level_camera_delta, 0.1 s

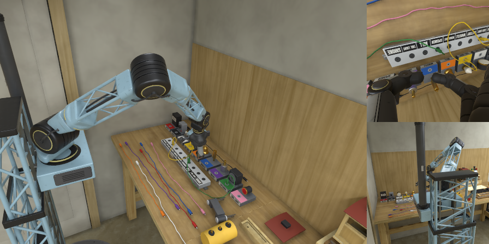R 114 798 1139, 4 95 31, -28 -28 92, 16, tips 0 -21 158, 30 125 157, 0 18 160, -30 124 157. Base. Camera 973, 2 47 88, 100 -5 0

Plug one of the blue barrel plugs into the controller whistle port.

R465505524505515512499t500500499i500500500m500501500r500500500 B500500500
